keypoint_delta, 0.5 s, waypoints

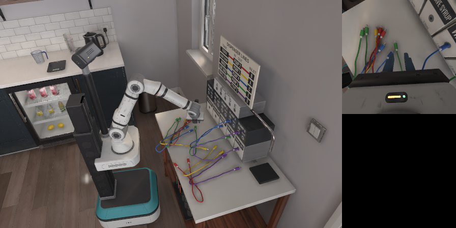R 113 1096 1273, 12 87 48, 98 -4 -18, 28. Base. Camera 1997, -4 63 78, 100 6 0

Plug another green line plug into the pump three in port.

R500501501454497489455502517 B500500500
